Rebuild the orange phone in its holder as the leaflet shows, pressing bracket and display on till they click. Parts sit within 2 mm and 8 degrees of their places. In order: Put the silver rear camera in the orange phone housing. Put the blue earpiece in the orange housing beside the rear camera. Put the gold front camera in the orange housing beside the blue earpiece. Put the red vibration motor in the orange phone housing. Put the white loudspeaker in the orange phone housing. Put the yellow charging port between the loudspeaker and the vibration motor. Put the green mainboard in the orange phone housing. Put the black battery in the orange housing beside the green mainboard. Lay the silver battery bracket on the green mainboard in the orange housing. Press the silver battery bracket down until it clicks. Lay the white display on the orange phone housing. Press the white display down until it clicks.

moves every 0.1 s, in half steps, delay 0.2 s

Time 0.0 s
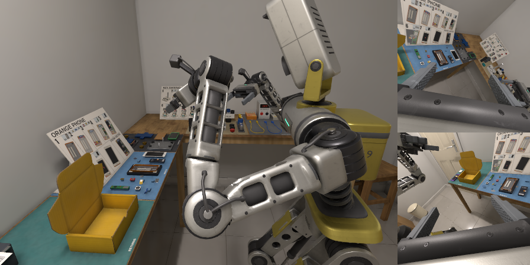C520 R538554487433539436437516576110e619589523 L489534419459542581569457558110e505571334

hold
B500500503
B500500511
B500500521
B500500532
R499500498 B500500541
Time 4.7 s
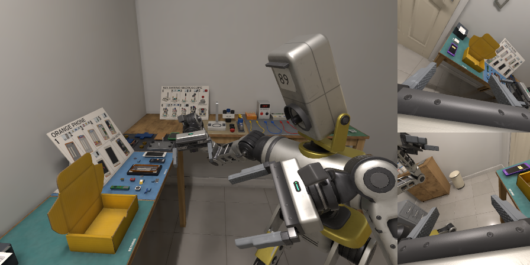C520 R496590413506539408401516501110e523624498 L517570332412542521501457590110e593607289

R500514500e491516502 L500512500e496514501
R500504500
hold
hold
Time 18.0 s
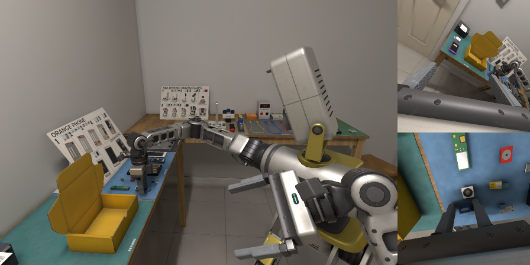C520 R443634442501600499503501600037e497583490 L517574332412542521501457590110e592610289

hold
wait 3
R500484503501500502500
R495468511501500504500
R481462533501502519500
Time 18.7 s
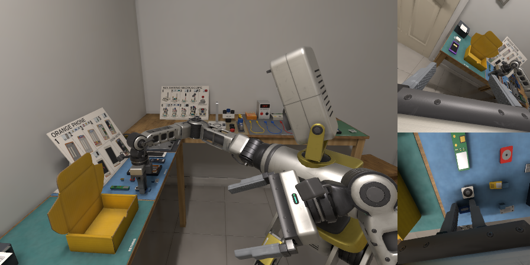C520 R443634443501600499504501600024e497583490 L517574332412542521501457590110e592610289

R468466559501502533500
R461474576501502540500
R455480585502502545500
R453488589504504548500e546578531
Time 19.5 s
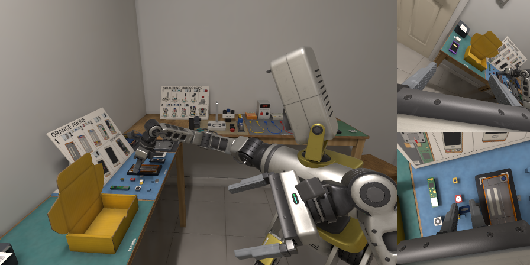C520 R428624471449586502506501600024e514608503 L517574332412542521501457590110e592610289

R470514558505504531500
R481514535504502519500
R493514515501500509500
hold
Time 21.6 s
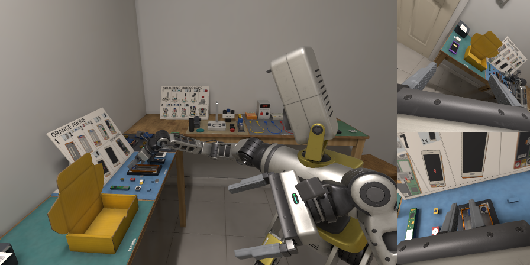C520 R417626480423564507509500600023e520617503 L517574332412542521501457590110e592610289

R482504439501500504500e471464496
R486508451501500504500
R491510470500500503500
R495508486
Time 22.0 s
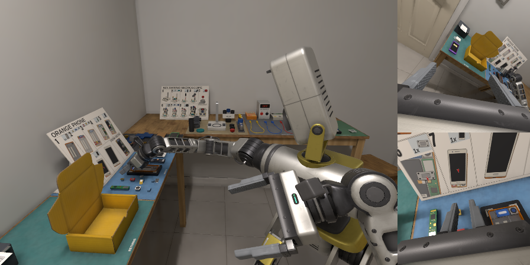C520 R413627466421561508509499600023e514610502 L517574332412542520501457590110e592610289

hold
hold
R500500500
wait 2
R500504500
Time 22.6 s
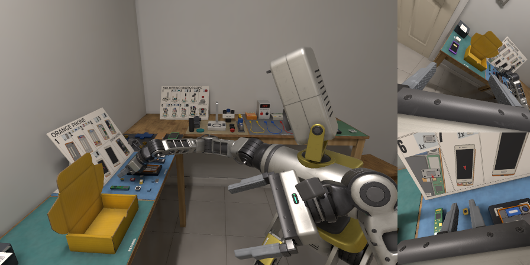C520 R412628465421561507509500600023e513609502 L517574332412542521501457590110e592610289

R500510500500498500500
R500514500500496500500
R500516500
R500514500
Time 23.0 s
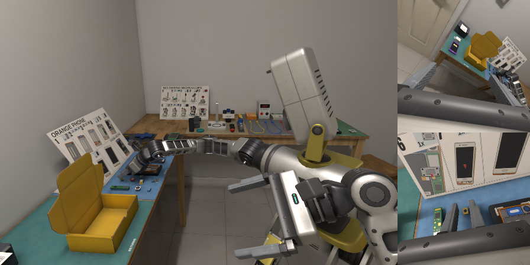C520 R412629465421561506508500600023e513610502 L517574332412542521501457590110e592610289

R500508500
hold
hold
R500500500500500500486
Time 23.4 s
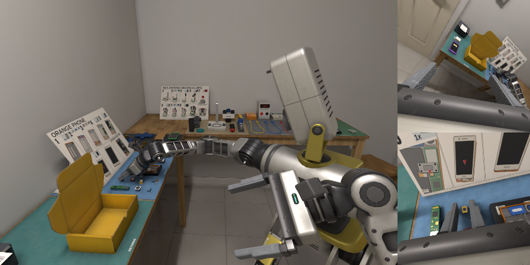C520 R412631465421561506508500600023e514611502 L517574332412542521501457590110e592610289

hold
hold
hold
R501494502
R504480509500500500497
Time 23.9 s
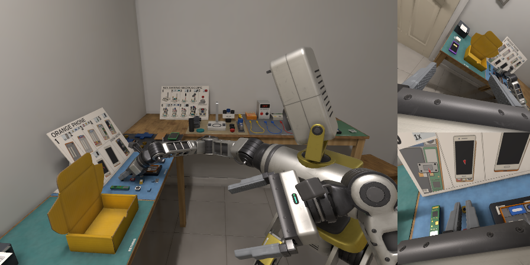C520 R412631465421561506508500600010e514611502 L517574332412542521501457590110e592610289

R511474526
R521476554
R525486568
R526498565
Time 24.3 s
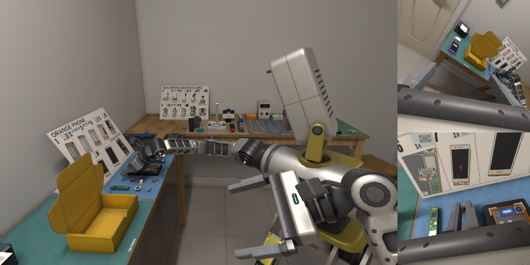C520 R415626471421561506508500600010e517615503 L517574331412542521501457590110e592610289

R520506550
R511510529500502500500e521508505
R502508510
R501502502
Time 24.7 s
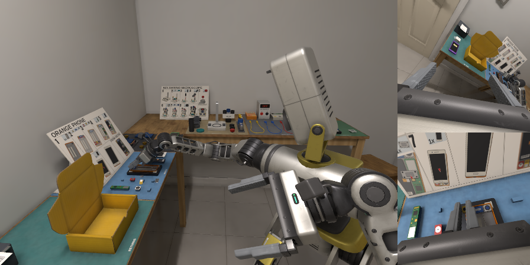C520 R419627482421561506508500600010e525620504 L517574332412542521501457590110e592610289

hold
hold
hold
R497504500
R497508500
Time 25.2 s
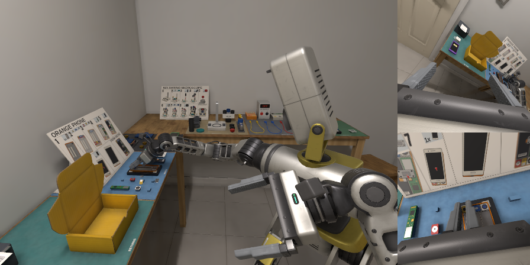C520 R419627482421561506508500600010e525620504 L517574332412542521501457590110e592610289

R500508500
R501506502500500500506
hold
hold
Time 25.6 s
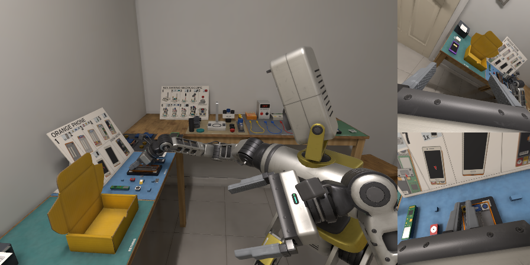C520 R419629482421561506508500600016e525621504 L517574332412542521501457590110e592610289

hold
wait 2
R503490491
R507482475502500499513
R513482452500502497500
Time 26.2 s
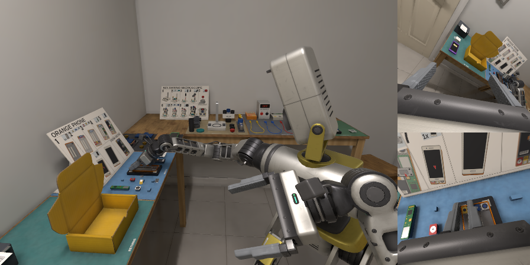C520 R419629482421561506508500600016e525620504 L517574332412542521501457590110e592610289

R517490434
R519498433500502497500
R516504443499502496500
R510508462
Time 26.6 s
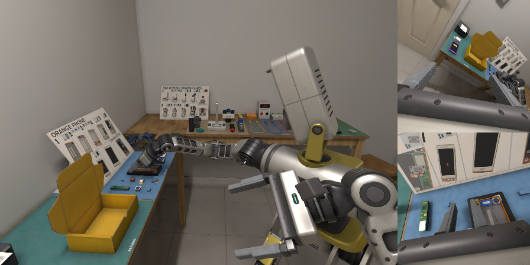C520 R422626471422562507509500600029e521617503 L517574331412542521501457590110e592610289

R505510482
R501506494500500500500
hold
hold
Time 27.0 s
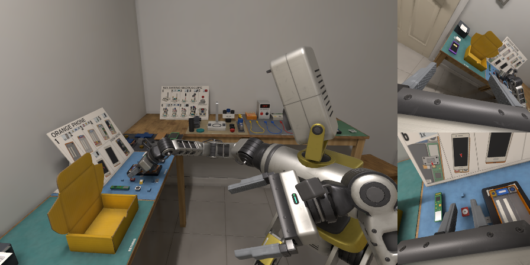C520 R424628464423563508510500599029e519616503 L517574332412542521501457590110e592610289

R500504500500498500500
R500510500500496500500
R500514500500496500500
R499516498
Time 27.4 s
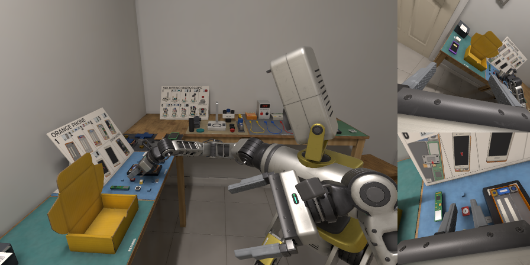C520 R424629463423563507509500600029e519617503 L517574332412542521501457590110e592610289

R500512500
R500508500
hold
hold
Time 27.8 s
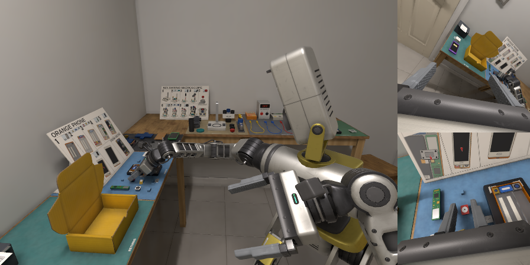C520 R424631463423563506508500600029e520618503 L517574332412542521501457590110e592610289

R500500500500500500485
hold
hold
hold
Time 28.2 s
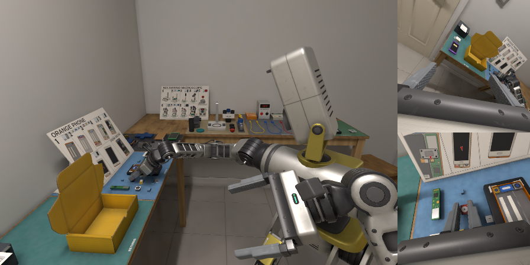C520 R424631463423563506508500600016e520618503 L517574332412542521501457590110e592610289

R501498502
R503488505e502494503
R511478509
R529474524
R547476540
R561484553
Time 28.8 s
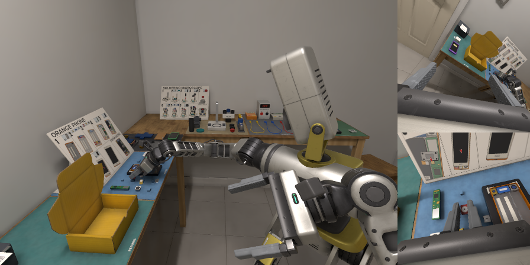C520 R426628465423563506508500600016e523619504 L517574331412542521501457590110e592610289

R563494556
R557504550e566532503
R545510540
R526512523
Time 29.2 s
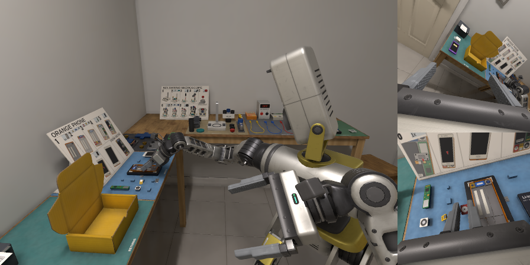C520 R439625476423563506508500600016e537628505 L517574332412542521501457590110e592610289

R512510511
hold
R500502500
hold
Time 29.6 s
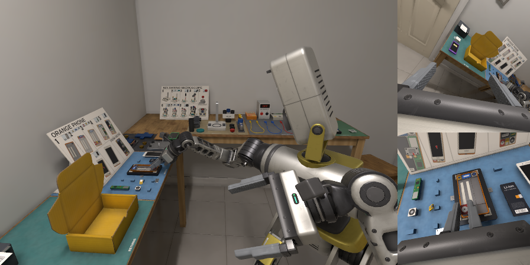C520 R445627481423563506508500600016e543630504 L517574331412542521501457590110e592610289

hold
R500506500
R500510500
R500508500
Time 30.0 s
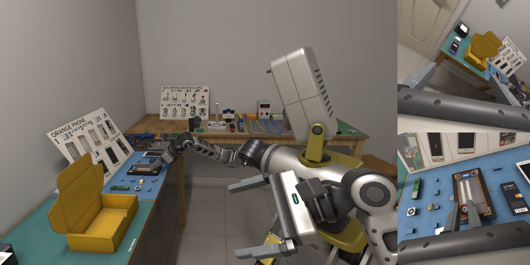C520 R444628481423563506508500600016e543630504 L517574332412542521501457590110e592610289

R500504500500500500505
hold
hold
hold
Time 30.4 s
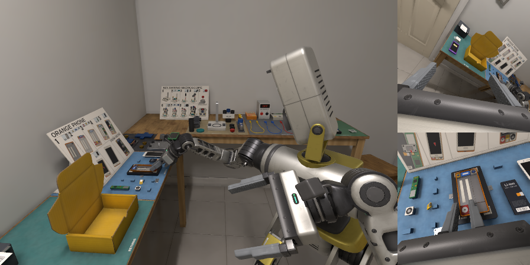C520 R444629481423563506508500600021e543631504 L517574332412542521501457590110e592610289

hold
hold
R497490492
R493482480500500500512
R489480459
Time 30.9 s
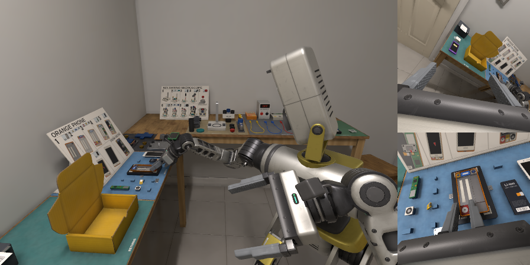C520 R444628480423563506508500600021e542630504 L517574332412542521501457590110e592610289

R483482441
R480488426499500498500
R477494418e431452499
R476500417500500497500
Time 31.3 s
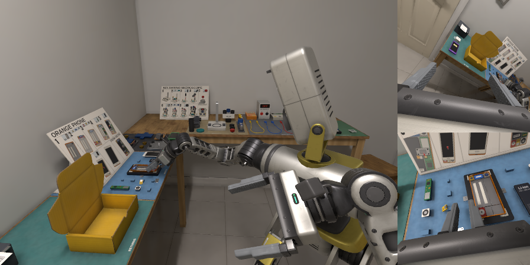C520 R441625468423564506508500600033e531625504 L517574332412542521501457590110e592610289

R477504421
R479510432499500498500
R484514445
R492514467499500498500
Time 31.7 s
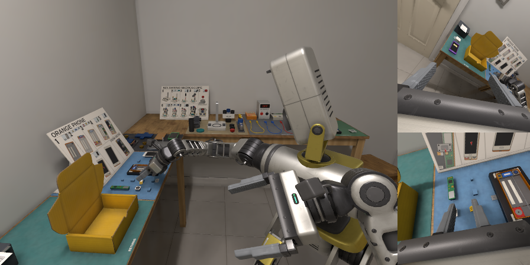C520 R436626451424565507509500600033e517613503 L517574331412542520500457590110e592610289

R498510487
R499506496
hold
hold
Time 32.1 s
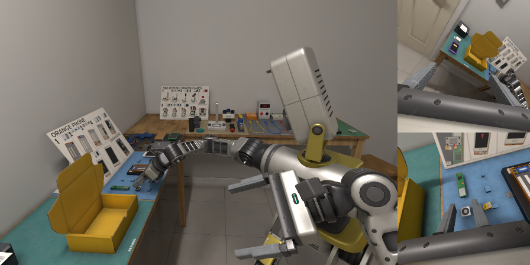C520 R435628446425565507509500600033e513609502 L517574332412542521501457590110e592610289

hold
R501504502
R501508502
R500512500
R500514500
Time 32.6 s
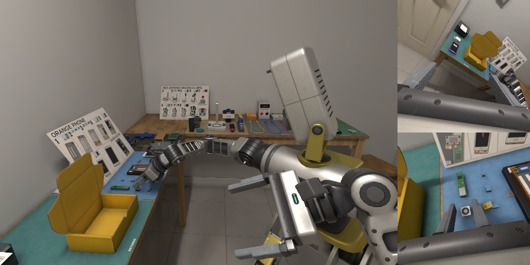C520 R435629446425565506509500600033e514610502 L517574332412542521501457590110e592610289

R500512500
R500508500
hold
hold
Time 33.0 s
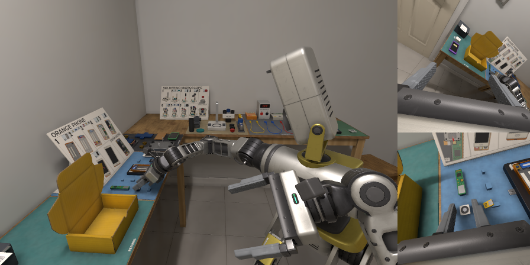C520 R435631446425565507509500600033e514610502 L517574332412542521501457590110e592610289

R500500500500500500485
hold
hold
hold
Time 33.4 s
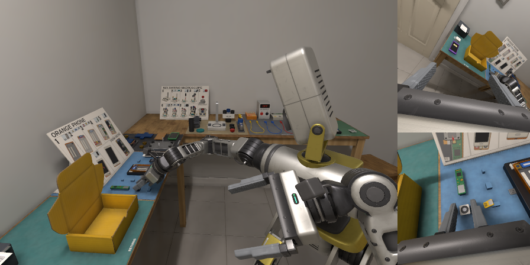C520 R435631446425565507509500600020e514610502 L517574332412542521501457590110e592610289

R501498502
R503488505
R504476512
R507470534
R513472557
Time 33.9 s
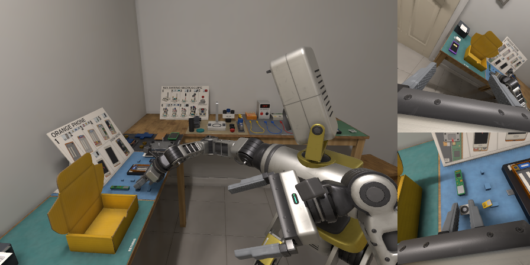C520 R435629448425565506509500600020e515611502 L517574332412542521501457590110e592610289

R518478575e554544511
R521486583
R521492586
R520496584
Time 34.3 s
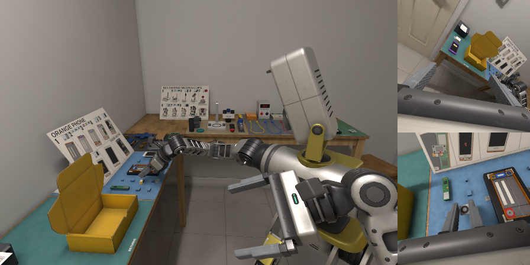C520 R439624463425565506508500600020e526621504 L517574332412542521501457590110e592610289

R520502584
R520508584500498500500
R516514572
R513518554
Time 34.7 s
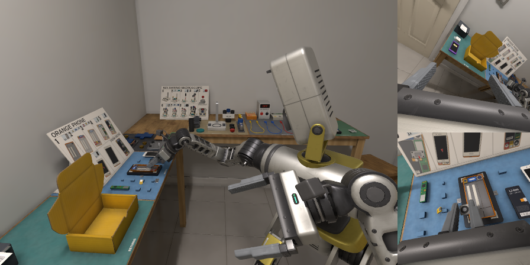C520 R443624482425565505507501600020e538629504 L517574332412542521501457590110e592610289

R507516531e527506501
R502512513
R501508504
hold
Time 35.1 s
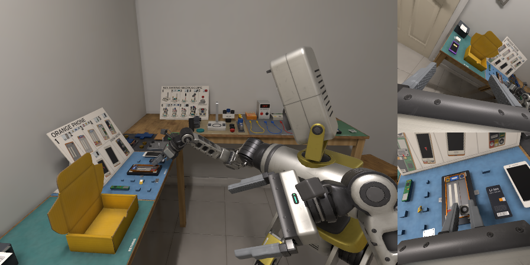C520 R445627490424565505507501600020e544631504 L517574332412542521501457590110e592610289

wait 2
R499500498
R498504497
R499506498
R500506500
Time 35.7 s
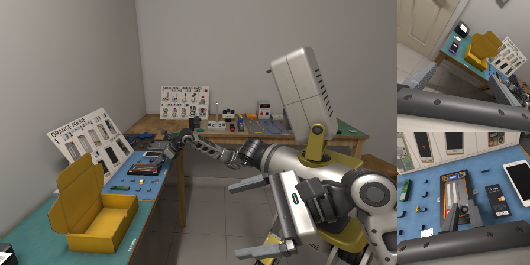C520 R445628490425565505507500600020e544632504 L517574332412542521501457590110e592610289

R500504500
R500504500500500500505
hold
hold
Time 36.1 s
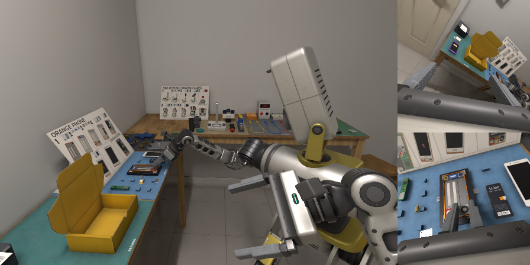C520 R445629490425565505507500600020e545632503 L517574332412542521501457590110e592610289

hold
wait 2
R498492494500492497500
R496486488501484492500
R492488479501472484500
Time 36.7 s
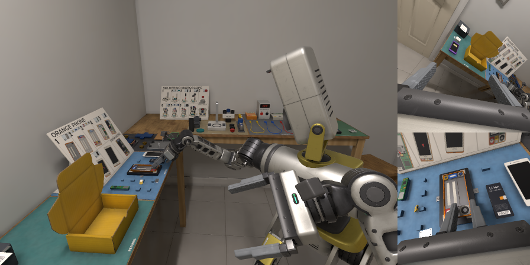C520 R445629490425566505507500600025e544631504 L517574332412542521501457590110e592610289

R489492471501460480500
R489492466503452476500
R488494462506448474500
R490496461509446474500
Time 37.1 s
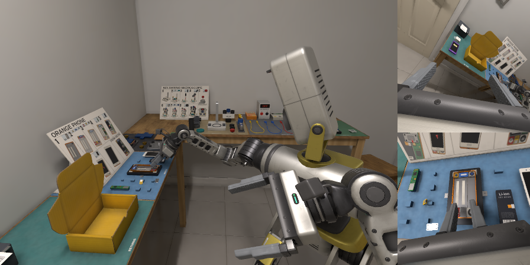C520 R443626484435575488482500598025e536624506 L517574332412542521501457590110e592610289

R490498461510446476500
R490500461514448478500
R491502462515448480500
R491502462518448480500
